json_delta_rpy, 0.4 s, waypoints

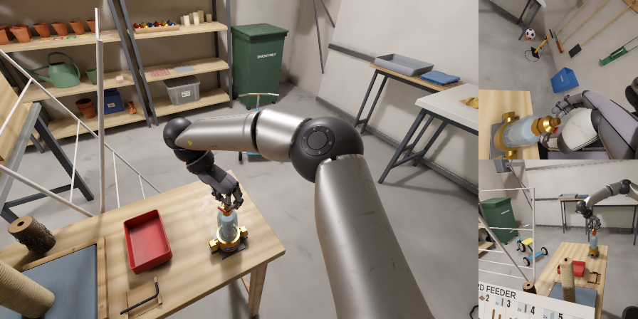R 477 -87 214, 1 1 -100, -68 -73 -1, 34, tips 13 16 104, 20 62 105, 5 63 105, -8 34 56. Base. Camera 132 -23 653, 73 -21 -66, -28 -96 0

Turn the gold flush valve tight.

{"arm": {"position": {"x": -0.5, "y": -2.3, "z": 0.7}, "rotation": {"roll": -0.3, "pitch": -0.1, "yaw": 61.7}, "grip": 0.43, "thumb": {"thumb_x": 0.1, "thumb_y": 0.6, "thumb_z": 0.0}, "middle": {"middle_x": 0.0, "middle_y": 0.8, "middle_z": 0.0}, "ring": {"ring_x": 0.0, "ring_y": -0.3, "ring_z": 0.2}}, "base": {"forward": 0.1, "left": 0.0, "turn_left": 0.0}}
